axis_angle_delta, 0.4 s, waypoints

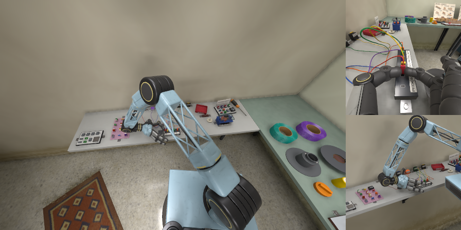R 503 303 46, 13 -93 -34, -99 -14 0, 5, tips 0 -16 158, 30 101 173, 0 12 161, -30 101 173. Camera 17 208 832, 64 4 -77, 6 -100 0

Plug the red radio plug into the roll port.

position: 0.0 0.2 -0.1; rotation: -0.97 -0.24 -0.01 5.2; gripper: 0.0; thumb: 0.0 1.4 -0.8; index: 0.0 -0.2 0.1; middle: 0.0 -2.1 -1.3; ring: 0.0 -0.2 0.1
